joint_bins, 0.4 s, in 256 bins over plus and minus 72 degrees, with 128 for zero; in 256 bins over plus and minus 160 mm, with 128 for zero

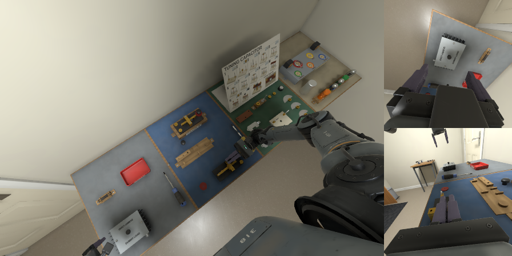R joints 19 47 -95 50 5 78 -159, 224 -285 67, 0 98 -18, 100 0 0, 8. L joints -33 -3 8 134 55 -100 35, 221 325 219, 11 -9 -99, 99 14 10, 94. Torso joints 650. Base. Head -36 69. Camera 205 -33 956, 29 -22 -93, -59 -81 0

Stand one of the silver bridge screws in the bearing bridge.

128 127 128 127 128 129 128 0 128 128 128 128 128 128 128 255 128 128 128 128 128 128
